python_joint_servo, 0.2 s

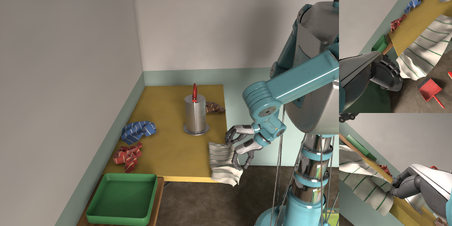R joints 17 22 -88 67 -77 -64 132, 374 -108 28, 66 10 -74, 74 11 67, 0, tips 14 39 125, 23 49 125, 4 47 125. L joints 70 10 -143 103 -164 80 -39, 327 118 65, 5 9 -99, -99 -11 -6, 11, tips 16 -34 124, 21 -61 125, 4 -59 125. Torso joints 471. Base. Camera 447 1077 865, 15 -86 -48, -99 -13 -8
right.servo_j([0.295, 0.391, -1.543, 1.175, -1.349, -1.123, 2.305])
right.gripper.move(0.000)
right.move_thumb(0.014, 0.039, 0.125)
right.move_index(0.023, 0.049, 0.125)
right.move_middle(0.004, 0.047, 0.125)
left.servo_j([1.221, 0.168, -2.498, 1.801, -2.861, 1.401, -0.681])
left.gripper.move(0.011)
left.move_thumb(0.016, -0.034, 0.124)
left.move_index(0.021, -0.061, 0.125)
left.move_middle(0.004, -0.059, 0.125)
torso.move(0.471)
base.move(0.000, 0.000, 0.000)

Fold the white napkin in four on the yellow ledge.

right.servo_j([0.295, 0.390, -1.543, 1.172, -1.349, -1.123, 2.307])
right.move_thumb(0.017, 0.056, 0.118)
right.move_index(0.020, 0.037, 0.120)
right.move_middle(0.005, 0.042, 0.123)
left.servo_j([1.268, 0.220, -2.455, 1.920, -2.849, 1.464, -0.720])
left.gripper.move(0.029)
left.move_thumb(0.016, -0.025, 0.124)
left.move_index(0.021, -0.069, 0.125)
left.move_middle(0.004, -0.069, 0.125)
